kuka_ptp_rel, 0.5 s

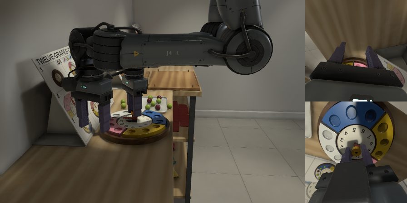R joints -1 -2 -55 88 70 -88 117, 291 5 69, 0 0 -100, -75 66 0, 32. L joints -20 -10 15 117 -39 -96 -78, 300 251 122, 1 0 -100, 99 -16 1, 59. Torso joints 669. Base. Camera -49 791 403, 31 -89 -33, -94 -33 0

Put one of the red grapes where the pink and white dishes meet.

R: PTP_REL {A1 2.48, A2 2.11, A3 -3.58, A4 1.65, A5 1.55, A6 -3.49, A7 0.42}
R: GRIP(36.2)
L: PTP_REL {A1 0.08, A2 0.02, A3 -0.03, A4 -0.05, A5 0.02, A6 -0.01, A7 0.02}
